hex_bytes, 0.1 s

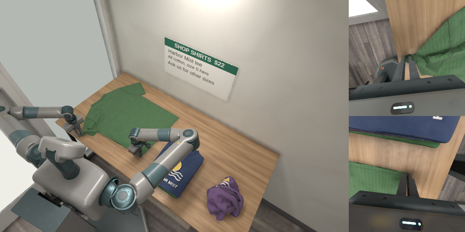R -194 1289 678, 0 100 0, -57 0 -82, 5. L -655 1302 847, 0 100 0, 58 0 82, 13. Base. Camera 1319, 3 78 63, 100 -4 0

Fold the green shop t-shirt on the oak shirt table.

800800800800800800F43800800800800800800E68800800800
